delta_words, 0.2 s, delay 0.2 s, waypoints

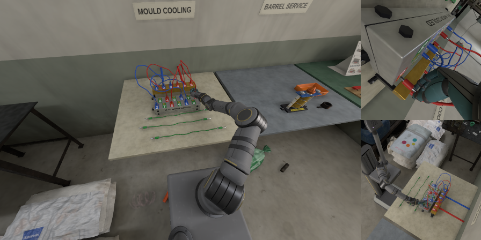R 111 561 735, 13 13 98, -99 0 13, 3, tips 12 32 105, 20 48 106, 5 46 106. Base. Head -9 52. Camera 674, 0 78 62, 100 0 0

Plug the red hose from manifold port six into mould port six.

R right 0 tipright 1 close 3t500505499i500499499m500495499 B500500500 E498498
